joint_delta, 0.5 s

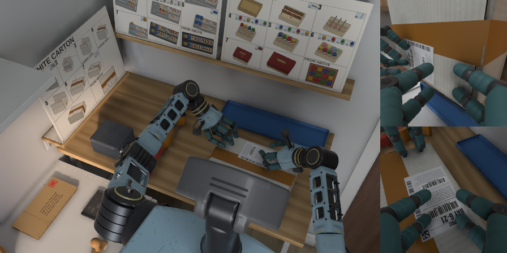R joints 40 -5 -26 68 47 -68 47, 598 86 1002, 28 71 -64, 93 -37 0, 30, tips 19 -23 131, 19 23 131, -19 24 131, -19 -25 131. L joints 49 31 -24 54 84 -92 -83, 586 229 1000, 5 -71 -70, -4 70 -72, 23, tips 18 19 131, 19 -20 131, -19 -20 131, -19 20 131. Torso joints 789. Base. Camera -207 -102 1993, 58 35 -74, 51 -86 -1

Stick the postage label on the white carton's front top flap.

R527447478433482533501499t500500500i500500500m500499501r500502500 L485507506520502506512503t500503501i500500500m500500500r500504501 B500500500
